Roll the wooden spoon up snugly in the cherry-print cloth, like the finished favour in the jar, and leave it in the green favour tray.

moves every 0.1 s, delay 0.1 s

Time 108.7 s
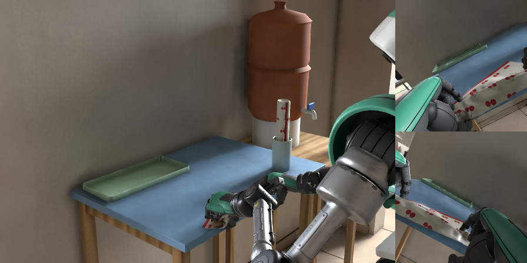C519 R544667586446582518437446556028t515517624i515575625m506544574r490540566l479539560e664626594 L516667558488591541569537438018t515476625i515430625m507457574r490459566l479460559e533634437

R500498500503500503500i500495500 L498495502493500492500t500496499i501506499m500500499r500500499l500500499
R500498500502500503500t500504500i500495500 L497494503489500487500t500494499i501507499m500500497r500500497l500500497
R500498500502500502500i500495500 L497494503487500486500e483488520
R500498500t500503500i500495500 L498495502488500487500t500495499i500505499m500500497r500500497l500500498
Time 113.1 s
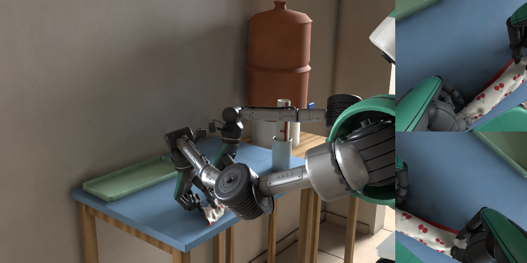C519 R526661600541576449433563540005t516529625i517554626m506544566r490542559l479541554e600600583 L506662566563572472555433450012t515472625i515434625m506457574r490460566l478461560e523614489

hold
Lt501500500
hold
hold
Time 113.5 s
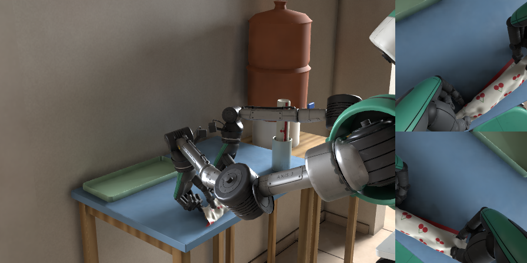C519 R526661600541576449433563540005t516529625i517554626m506544566r490542559l479541554e600600583 L506662566563572472555433450011t515472624i515434625m506457574r490460566l478461560e523614489

Lt500501500
hold
hold
hold
hold
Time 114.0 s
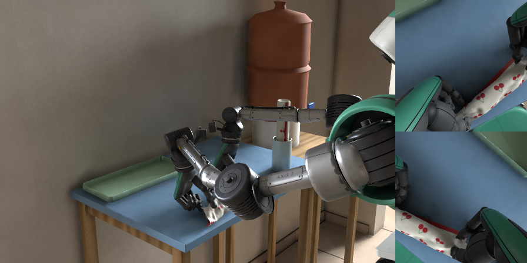C519 R526661600541576449433563540005t516529625i517554626m506544566r490542559l479541554e600600583 L506662566563572472555433450013t515473624i515434625m506457574r490460566l478461560e523614489

hold
hold
hold
hold
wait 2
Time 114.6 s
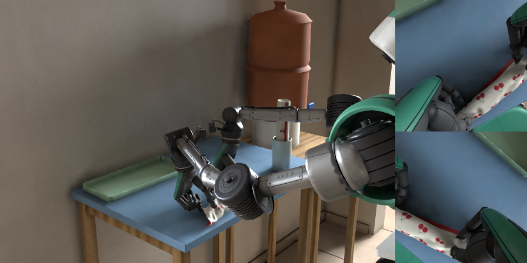C519 R526661600541576449433563540005t516529625i517554626m506544566r490542559l479541554e600600583 L506662566563572472555433450013t515473624i515434625m506457574r490460566l478461560e523614489

hold
hold
hold
hold
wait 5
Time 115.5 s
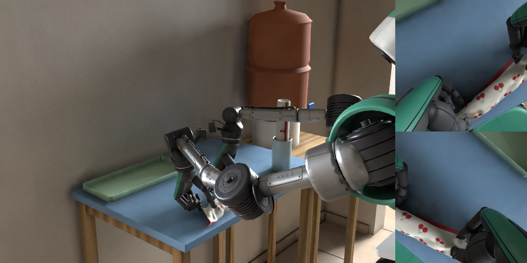C519 R526661600541576449433563540005t516529625i517554626m506544566r490542559l479541554e600600583 L506662566563572472555433450013t515473624i515434625m506457574r490460566l478461560e523614489

hold
hold
hold
hold
hold
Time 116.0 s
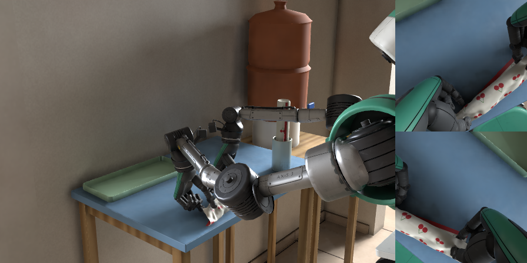C519 R526661600541576449433563540005t516529625i517554626m506544566r490542559l479541554e600600583 L506662566563572472555433450013t515473624i515434625m506457574r490460566l478461560e523614489

hold
hold
hold
hold
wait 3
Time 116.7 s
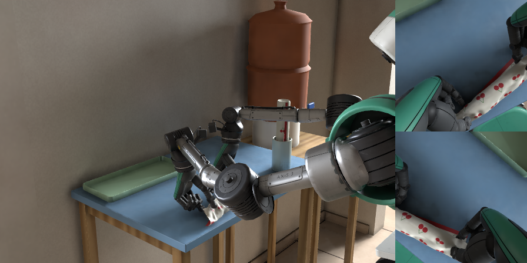C519 R526661600541576449433563540005t516529625i517554626m506544566r490542559l479541554e600600583 L506662566563572472555433450013t515473624i515434625m506457574r490460566l478461560e523614489

hold
hold
hold
hold
hold
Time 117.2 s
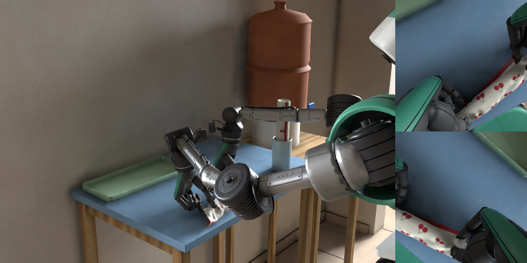C519 R526661600541576449433563540005t516529625i517554626m506544566r490542559l479541554e600600583 L506662566563572472555433450013t515473624i515434625m506457574r490460566l478461560e523614489

hold
hold
hold
hold
hold
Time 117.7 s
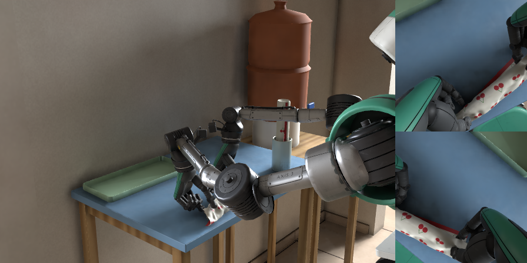C519 R526661600541576449433563540005t516529625i517554626m506544566r490542559l479541554e600600583 L506662566563572472555433450013t515473624i515434625m506457574r490460566l478461560e523614489

hold
hold
hold
hold
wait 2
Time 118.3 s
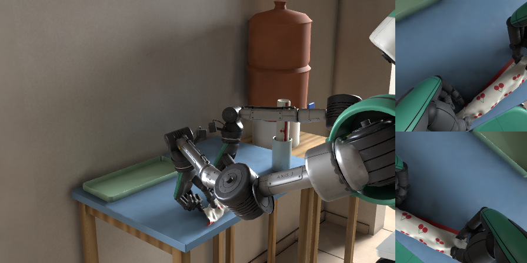C519 R526661600541576449433563540005t516529625i517554626m506544566r490542559l479541554e600600583 L506662566563572472555433450013t515473624i515434625m506457574r490460566l478461560e523614489

hold
hold
hold
hold
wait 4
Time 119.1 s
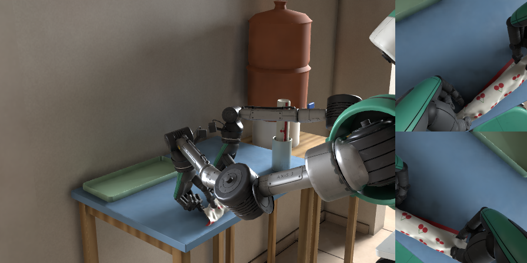C519 R526661600541576449433563540005t516529625i517554626m506544566r490542559l479541554e600600583 L506662566563572472555433450013t515473624i515434625m506457574r490460566l478461560e523614489

hold
R500498500501500500500 L501498499501500501500t500501500i500498500
R501493499503500504500t499507498i501495498m500500501r500500501 L502493498504500504500t500507500i500493500
R503487497505500508500t499494500i499511501m500500504r500500502l501499502 L502487497507500507500t500512500i499488500
R506487496506500511500t499481500i498526501m500500506r500500504l500499504 L503486497509500509500t500516500i499484500
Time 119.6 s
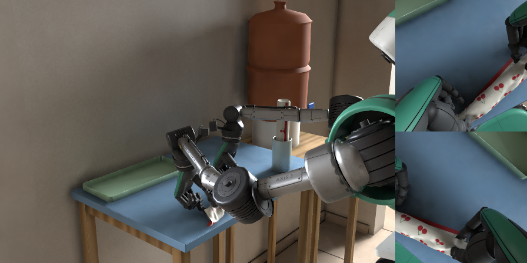C519 R526659600537580452430558542006t516529625i517556626m506544568r490542560l479540554e607603589 L506660566560577476558438447023t515479624i515427625m506457574r490460566l478461560e522616484

R503492497507500513500t500477500i499527500m500500506r500500504l500499503 L502493499510500511500t500514500i500486500
R501499499508500514500t500484499i500522498m500500502r500500503 L500500499511500512500
R501502498508500515500i500511498m500500502r500500502l500500502 L501503498511499513500
R504503497508500515500r500500502 L503503497511499512500
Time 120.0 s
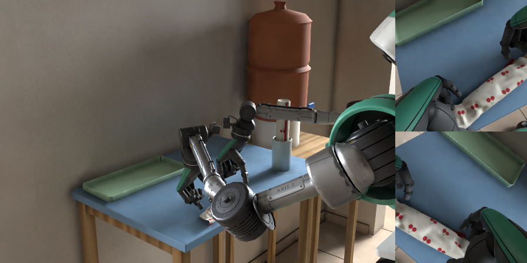C519 R526657600523589461422541548041t515508625i516584626m506544573r490541564l479539557e617607595 L506659566548587487566455440042t515493624i515414625m506457574r490460566l478461560e521619477

R505501496508500514500r500499501l500500502e532509511 L505502496510500512500t500501500
R505500496506500511500r500499501 L505500495508500509500
R503500497503500506500r500499501 L503500497505500505500
L501500499
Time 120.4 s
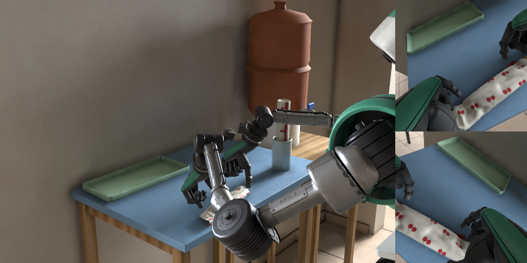C519 R527658599506595470417521551044t515506624i515587625m506544574r490541565l478539559e629611599 L508659565534594499572473435044t515494624i515413625m506457574r490460566l478461560e521624467

hold
hold
R508496507 L503497508505500506500
R517492514 L506495517510500512500
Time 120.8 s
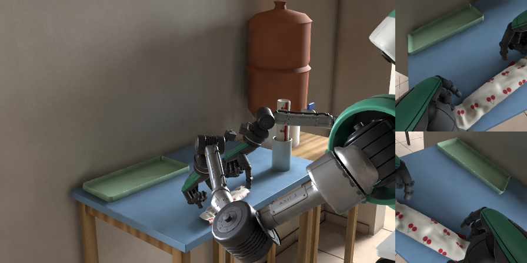C519 R527658599506595470417521551044t515506624i515587625m506544574r490540566l478539560e631612600 L508660565533594500572475435044t515494624i515413625m506457574r490460566l478461560e521624465

R525493524 L511496525513500514500
R530497529 L512498529513500514500
R534502525 L510502528512500514500e507508506
R534507516 L507504524512500513500e507508504
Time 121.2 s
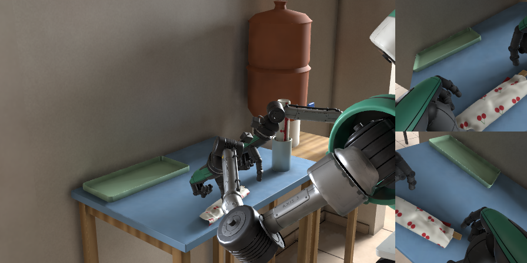C519 R538656609506595470417521551044t515506624i515587625m506544574r490540566l478539560e639611603 L511658576514597517574501433044t515494624i515413625m506457574r490460566l478461560e524627466

R522511506 L505507516510499511500e508509500
R508513499 L504509509508499508500
R498511495 L502508504506500505500
R496507494 L501507500503500503500
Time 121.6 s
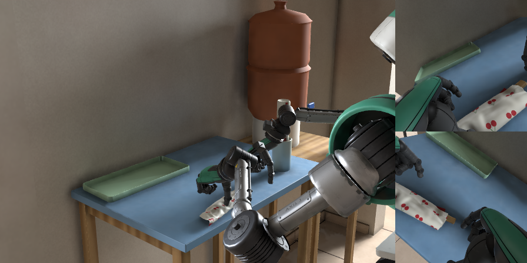C519 R545661610506595470416521551044t515506624i515587625m506544574r490540566l478539560e648612604 L513662583500595530573521434044t515494624i515413625m506457574r490460566l478461560e527631467

R496502494 L500503499
R496500493
R496499493
R496499493
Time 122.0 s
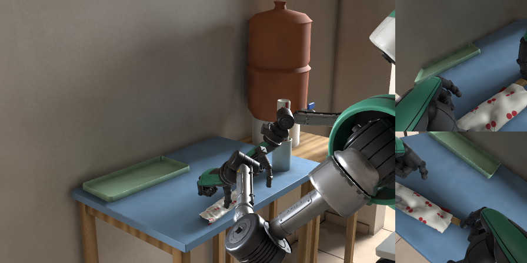C519 R543662608506595470417521551044t515506624i515587625m506544574r490540566l478539560e646613603 L513662583499595531572522435044t515494624i515413625m506457574r490460566l478461560e527632466

R496500493
R496500493
R496500493
R496499494
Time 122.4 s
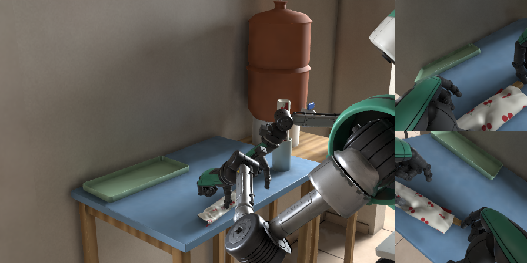C519 R542662606506595470417521551044t515506624i515587625m506544574r490540566l478539560e645613603 L512662583499595531572522435044t515494624i515413625m506457574r490460566l478461560e527632466

R497499495
hold
R500500499
hold
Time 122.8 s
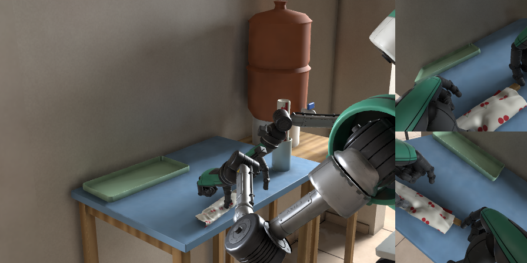C519 R541662604506595470417521551044t515506624i515587625m506544574r490540566l478539560e644613602 L512662583499595531572522435044t515494624i515413625m506457574r490460566l478461560e527632466

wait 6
L500502500
L500503500
L500504500
hold
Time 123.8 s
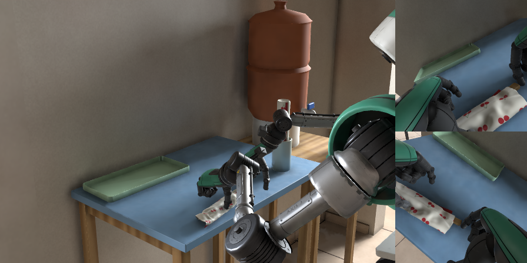C519 R541662604506595470417521551044t515506624i515587625m506544574r490540566l478539560e644613602 L512663583499595531572522435044t515494624i515413625m506457574r490460566l478461560e528632466

R499500499 L500503500
R498500498
R498500496
R497500495
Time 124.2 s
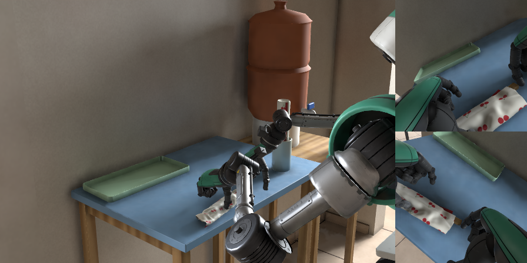C519 R540662603506595470417521551044t515506624i515587625m506544574r490540566l478539560e644614602 L512663583499595531572522435044t515494624i515413625m506457574r490460566l478461560e528632466

R496500494
R496500494
R496500495
R497500496
